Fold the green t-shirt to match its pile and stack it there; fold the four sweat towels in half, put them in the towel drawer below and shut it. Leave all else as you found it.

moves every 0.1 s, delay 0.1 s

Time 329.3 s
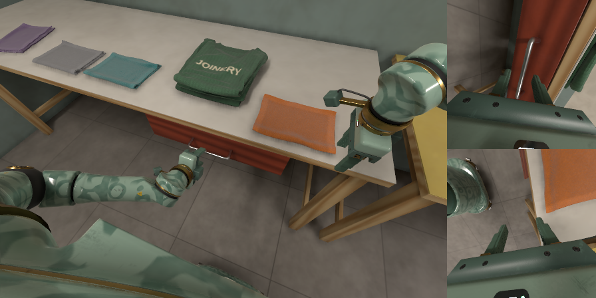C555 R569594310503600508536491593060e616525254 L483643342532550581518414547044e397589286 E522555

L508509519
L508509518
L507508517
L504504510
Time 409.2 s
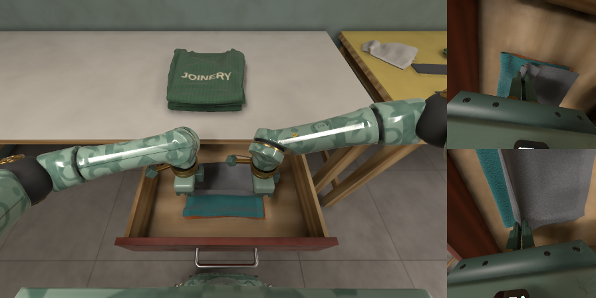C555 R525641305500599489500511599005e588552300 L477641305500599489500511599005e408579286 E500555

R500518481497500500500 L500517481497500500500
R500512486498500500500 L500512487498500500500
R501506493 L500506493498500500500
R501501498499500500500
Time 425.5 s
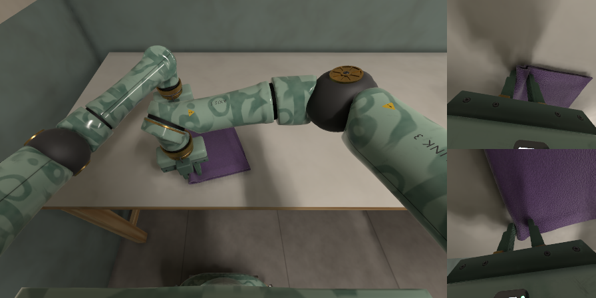C555 R478620311509600503596491525028e543547304 L467620360509600503596491525023e425572297 E500555

L498503499499500501497
hold
L498503500500500501497
hold
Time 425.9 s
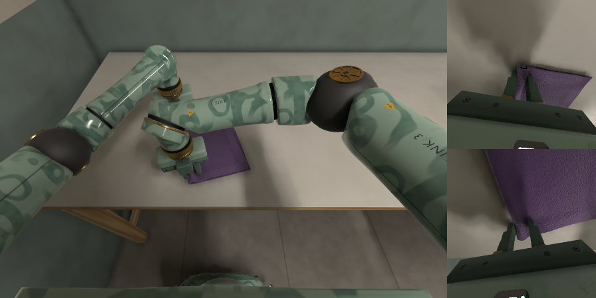C555 R478620311509600503596491525028e543547304 L468620360509600503596491525018e425572297 E500555

L498503499499500501497
hold
hold
hold
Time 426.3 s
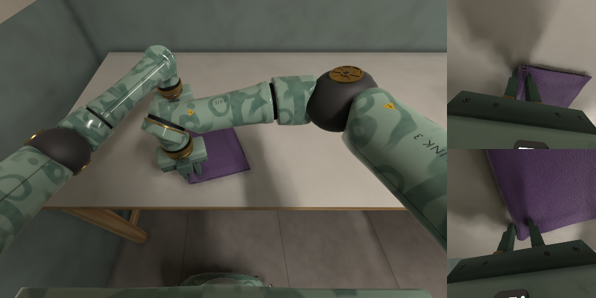C555 R478620311509600503596491525028e543547304 L468620360509600502596491525015e425572297 E500555

hold
R500502500499500500490 L499503500500500501492
R500502500499500500490 L499503500500500501492
R500503499500500501491 L498503499500500500494
R500503499500500501491 L498503499499500500494
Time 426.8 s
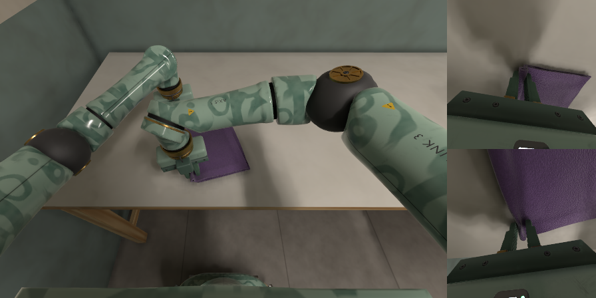C555 R478620311509600502596491525012e543547304 L468620360509600503596491525011e425572297 E500555

R500503499499500500494 L499503500499500501494
R500503499499500500494 L499503500
hold
hold
R502495500500501500500 L499494500
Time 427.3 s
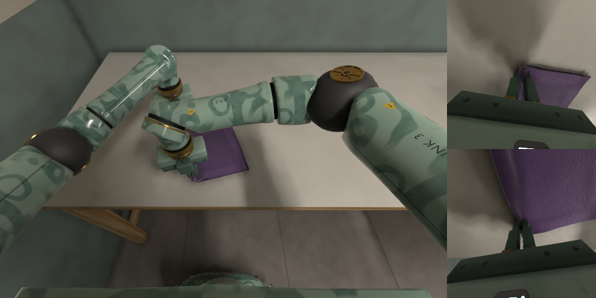C555 R478620311508600503596491525007e543547304 L468620360509600502596491525011e425572297 E500555

R503485500500502500500 L500485500500501500500
R504475501 L502474500500502500500
R504466500 L503466499
R505463500 L503462500
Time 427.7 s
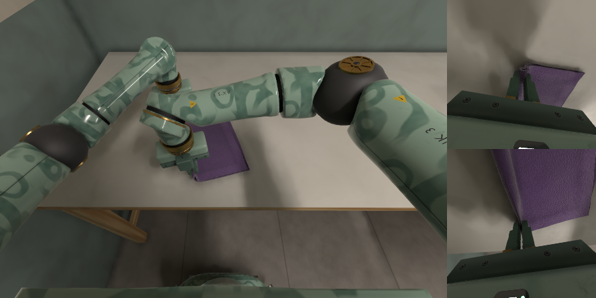C555 R479614311508600503597491524006e545543304 L468614360509600502597491523010e425569297 E500555

R504463501499500500490 L504463501
R503464501e505481501 L504463501
R504464500 L503463500500499500500
R505462500500498500500 L501462499500497500500
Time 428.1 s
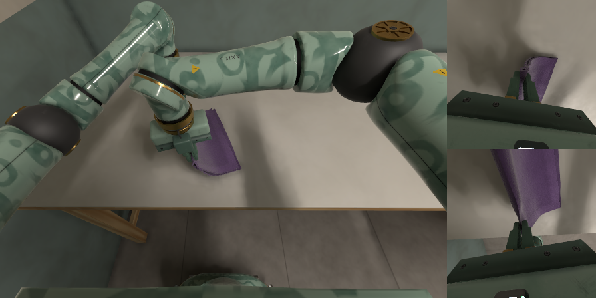C555 R481599312508600502597492524005e548533305 L469600360508600502597491523010e424561301 E500555

R507460501500495500500 L500460499500495500500
R510460502500493499500 L500460499500494500500
R512462503500493500500 L501462499499493499500
R514471504500492500500 L500471499499491499500
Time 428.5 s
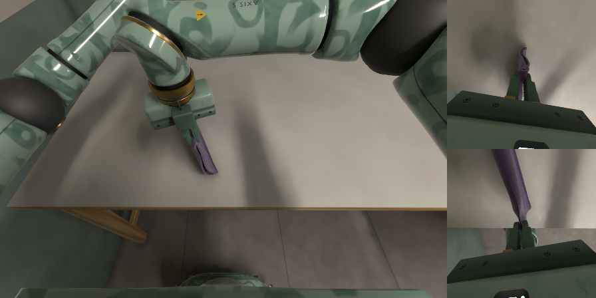C555 R484580313508600503595491530005e551522305 L469580360508600503595492529010e423549303 E500555

R515482504500490500500 L500481499500490500500
R516490504499487500500 L499490496500488500500
R517495503499485500500 L499494493500485500500
R519497504500484499500 L499496490500484500500
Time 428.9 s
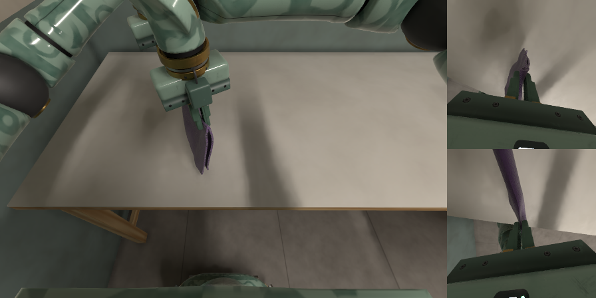C555 R490571314507600504589492544005e558515304 L469571359508600504589491544010e422542304 E500555

R521497504500484499500 L499497488500484500500
R522498504500484500500 L498498487499484500500
R522498505500484500500 L498498485499484500500
R522498505500484500500 L499498485500484500500
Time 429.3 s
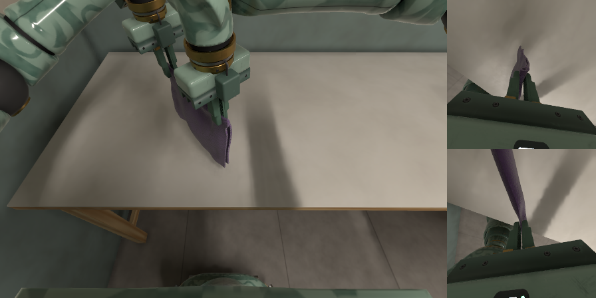C555 R499570316507600506576491564005e567513303 L469570355506600506576491564010e416540303 E500555

R521499505500484500500 L499499485500484500500
R519500506500484500500 L499499485499485500500e490496496
R518499507500484500500 L500499486499485500500e493498497
R518499508500484500500 L501499487500484500500e493495497
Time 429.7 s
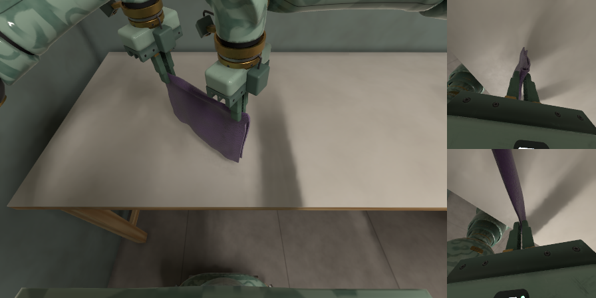C555 R508570319505600507559491581005e576512301 L468570348505600507559491581010e411538301 E500555

R517500508500484500500 L503500486500484500500
R517500509500484499500 L505500486500484500500
R517500510500484499500 L506499486500484500500
R516499510500484500500 L508499485500484500500
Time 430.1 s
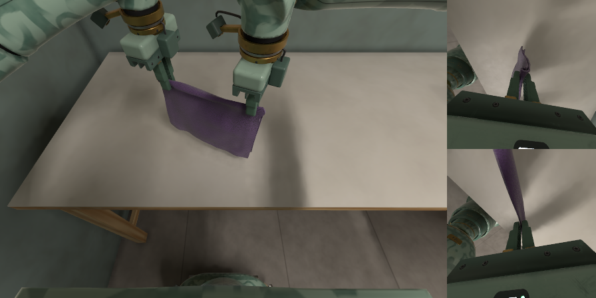C555 R515570323503600508540491591005e583512299 L469570343504600508540491591010e408535300 E500555

R516499511500484500500 L509499484500484501500
R516500512500484500500 L510499484499484501500
R514500511500485500500 L511499485500485500500
R511499509500488500500 L509499488500488500500
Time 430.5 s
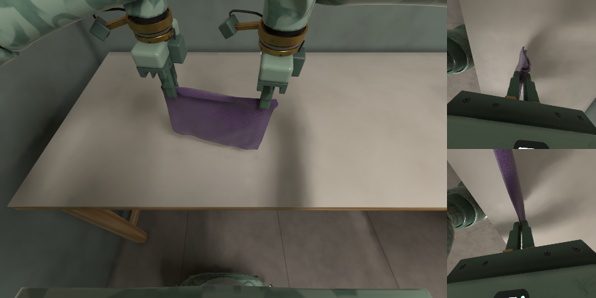C555 R523570329501600509514491599005e589512297 L473570336501600509514491599009e408531300 E500555

R507499507500491500500 L506499491500492500500
L503499495500496500500
R501500500
hold
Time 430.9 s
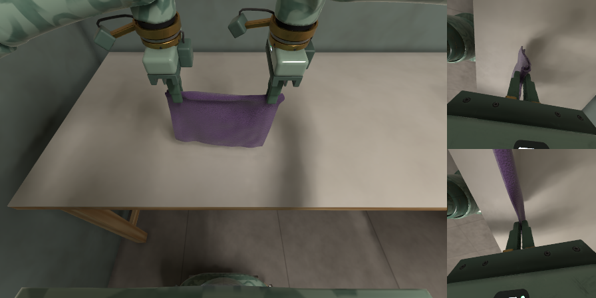C555 R526570332500600508501492600005e591512296 L476570332500600509501491600009e409528300 E500555

hold
hold
hold
hold
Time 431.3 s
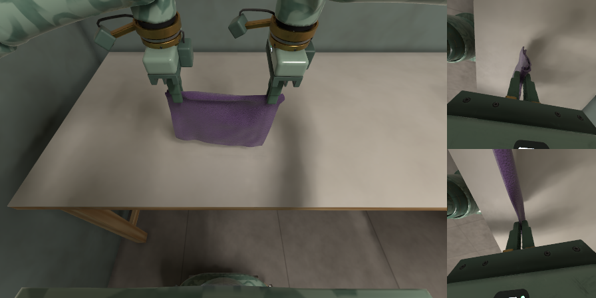C555 R526570332500600508501492600005e591512296 L476570332500600509501491600009e409528300 E500555

R499499499
hold
hold
hold
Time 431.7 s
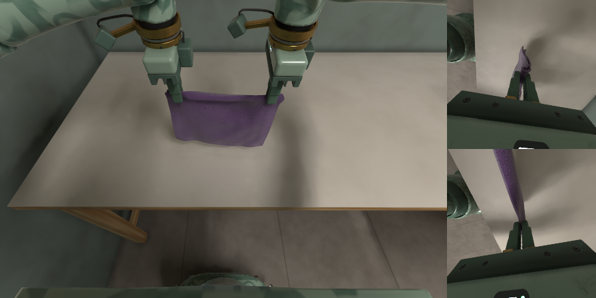C555 R526570332500600508501492600005e591512296 L476570332500600509501491600009e409528300 E500555

B500499500
B499497500
R501499499500499500500 B498493500
B496488500
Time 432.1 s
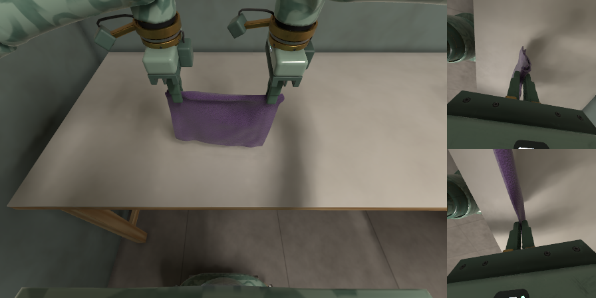C555 R526570332500600508501492600005e591512296 L476570332500600509501491600009e409528300 E500555

B495484500
R501500499 B494480500
B493476500
B491473500
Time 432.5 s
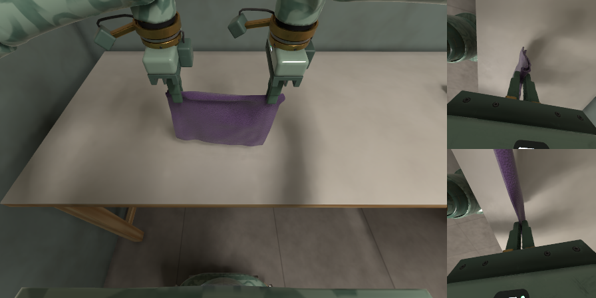C555 R526570332500600508500492600005e592512296 L476570332500600509501491600009e409528300 E500555

B490470500
B489466500
B488462500
B487459500
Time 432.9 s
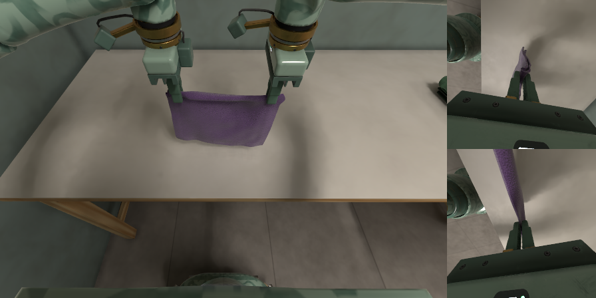C555 R526570332500600508500492600005e594512295 L476570332500600509501491600009e411528299 E500555

B487457500
B486454500
B485452500
B484450500
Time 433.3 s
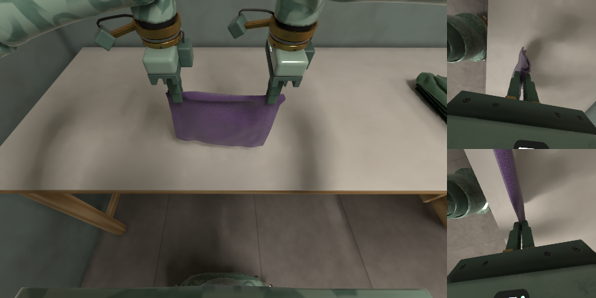C555 R526570332500600508500492600005e592512296 L476570332500600509501491600009e410528300 E500555

B484448500
B483446500
B483445500
B483444500
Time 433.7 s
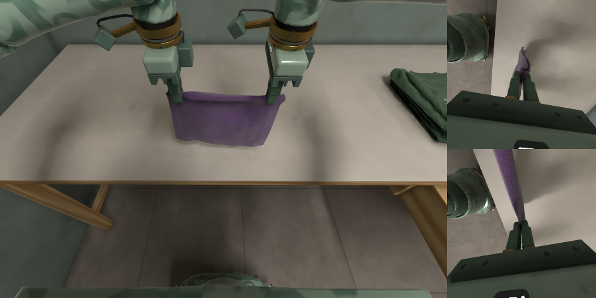C555 R526570332500600508500492600005e594512295 L476570332500600509501491600009e412528299 E500555

B482444500
B482443500
B482443500
B482443501
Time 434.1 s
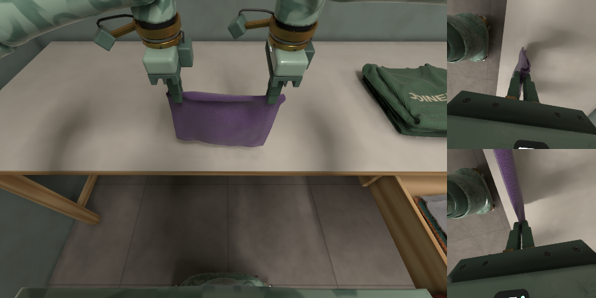C555 R526570332500600508500492600005e591512296 L476570332500600509501491600009e409528300 E500555

B482444500
B483445500
B484447500
B484448500
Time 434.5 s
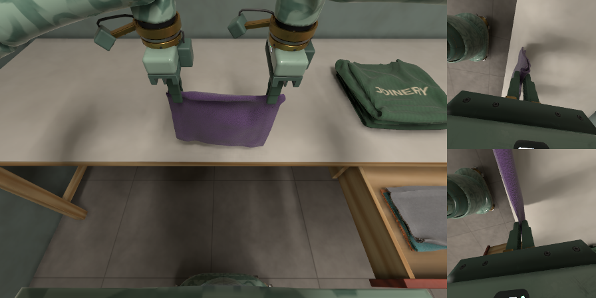C555 R526570332500600508500492600005e591512296 L476570332500600509501491600009e409528300 E500555

B484449500
B485451500
B485454500
B486457500
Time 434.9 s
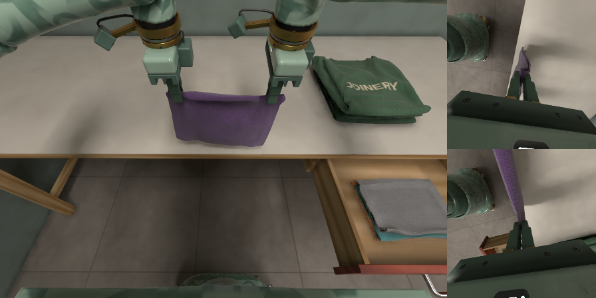C555 R526570332500600508500492600005e591512296 L476570332500600509501491600009e409528300 E500555

B487460500
B488462500
B489465500
B491469500
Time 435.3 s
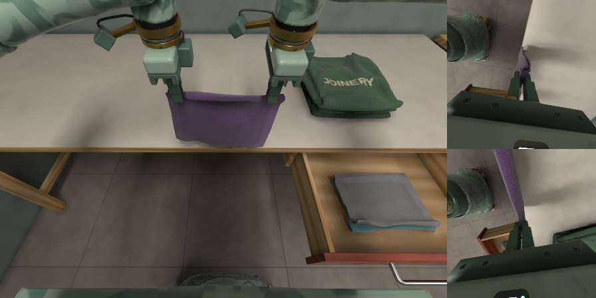C555 R526570332500600508500492600005e591512296 L476570332500600509501491600009e409528300 E500555

B492473500
B493476500
B494480500
B495484500
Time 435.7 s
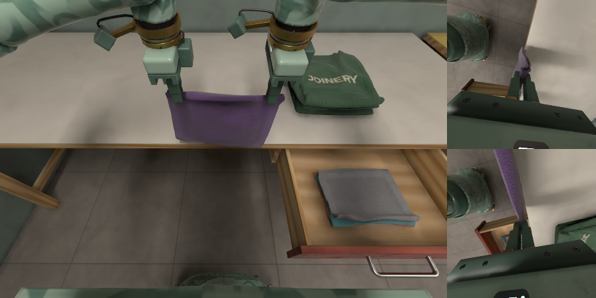C555 R526570332500600508500492600005e591512296 L476570332500600509501491600009e409528300 E500555

B496488500
B497492500
B499496500
B500496500
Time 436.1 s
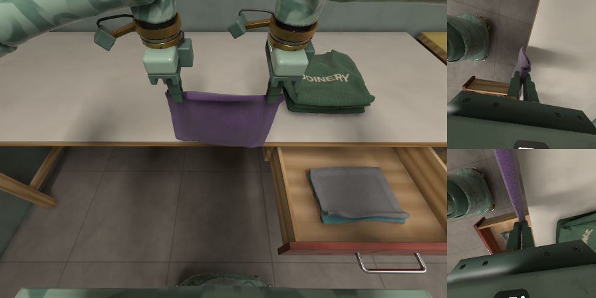C555 R526570332500600508500492600005e591512296 L476570332500600509501491600009e409528300 E500555

B500492500
B500484500
B500476500
B499468500
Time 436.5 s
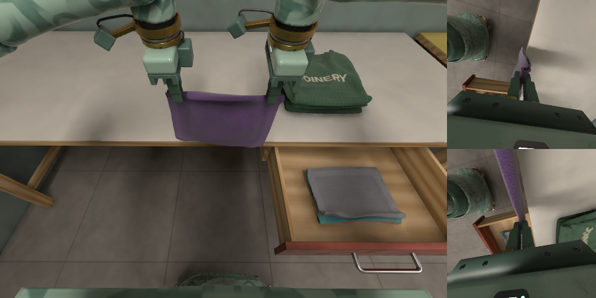C555 R526570332500600508500492600005e592512296 L476570332500600509501491600009e410528300 E500555

B499461500
B500456500
B500451500
B499446500
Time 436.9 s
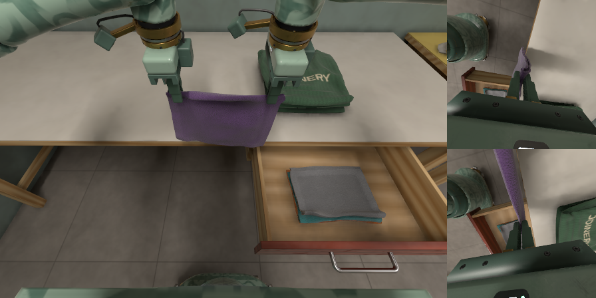C555 R526570332500600508500492600005e594512296 L476570332500600509501491600009e412528300 E500555

B499442500
B500439500
B500438500
B499437500
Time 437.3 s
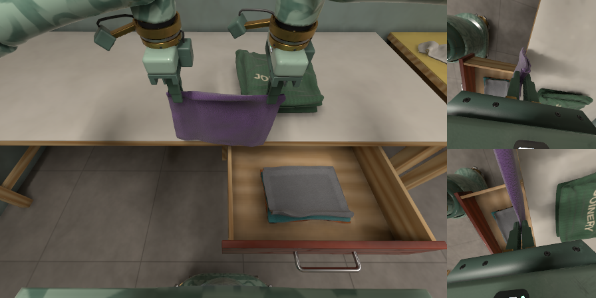C555 R526570332500600508500492600005e595512296 L476570332500600509501491600009e413528300 E500555

B499437499
B499439499
B500442500
B500445500
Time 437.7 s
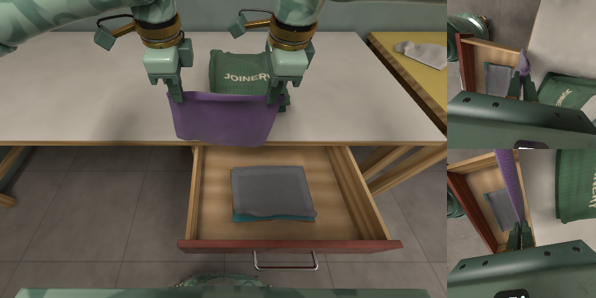C555 R526570332500600508500492600005e594512296 L476570332500600509501491600009e412528300 E500555

B500449500
B499454500
B499460500
B500466500
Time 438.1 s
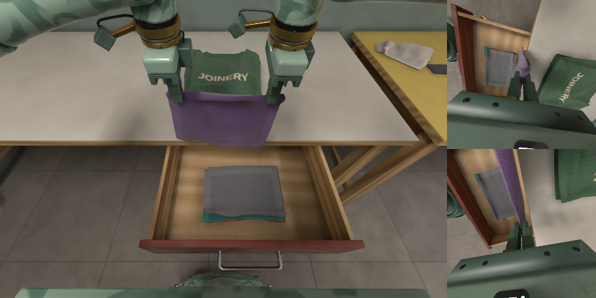C555 R526570332500600508500492600005e591512296 L476570332499600509501491600009e409528300 E500555

B500473500
B500481500
B500489499
hold
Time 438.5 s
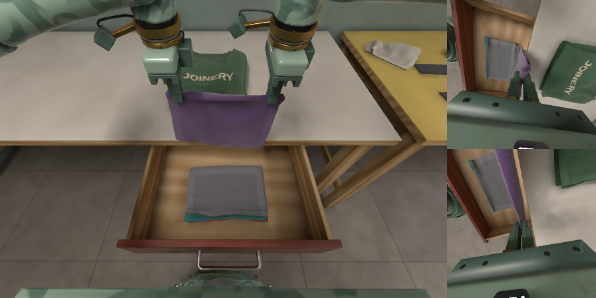C555 R526570332499600508500492600005e591512296 L476570332499600509501491600009e409528300 E500555

hold
hold
hold
hold
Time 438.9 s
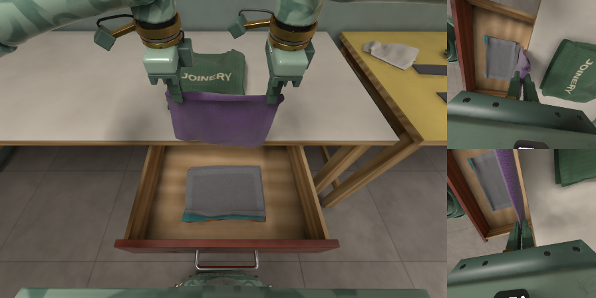C555 R526570332500600508500492600005e592512296 L476570332500600509501491600009e409528300 E500555

hold
hold
hold
R501507498 L501507498
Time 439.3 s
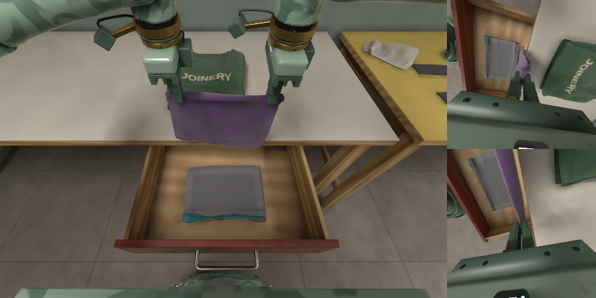C555 R526570332500600508500492600005e591512296 L476570332500600509501491600009e409528300 E500555

R501515497 L501515497
R501523496 L501524496
R501529497 L500529496
R501532498 L500532497
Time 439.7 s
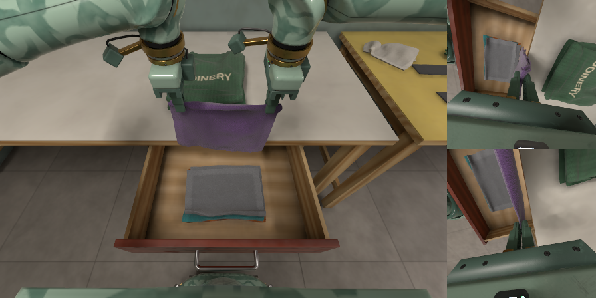C555 R526578330500600508500492600005e592515297 L477578331500600509501491600009e409532300 E500555

R501532499 L500532499
R501531500 L500531501
R500530503 L499530504
R500529510 L499529510
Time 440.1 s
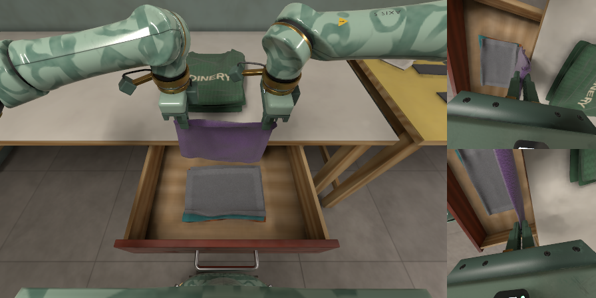C555 R526592331500600508500492600005e592523299 L477592331500600509500491600009e408542300 E500555

R500527517 L499527516
R501528515 L500528514e507523499
R501529508 L500530508e505524497
R500527497500500499500 L500528498499499500500
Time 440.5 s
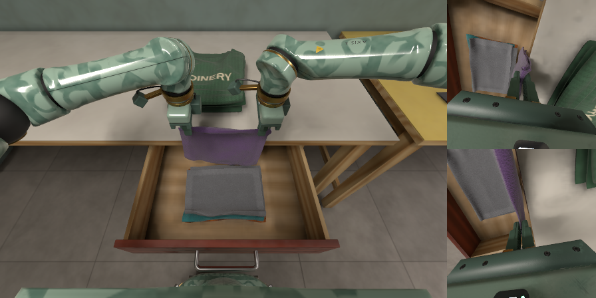C555 R526603336500600508500492600005e590531301 L477603336500600508501492600009e411551299 E500555

R500524488498500499500 L499524489498500500500
R501523479497499500500 L499522479498500500500
R501521472497499500500 L499521472497500500500
R501521471497500500500 L500521471496500501500
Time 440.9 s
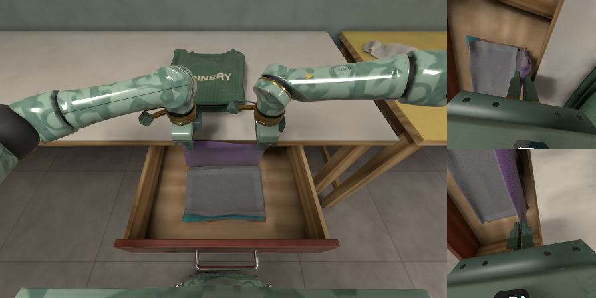C555 R526616330500600505500495600005e589537301 L477616330500600506500494600009e410558297 E500555

R500521473496500500500 L500522473495500501500
R500522475495500500500 L499522475496500500500
R500522475495500500500 L499522475496500500500
R500521475496500500500 L500522475495500500500
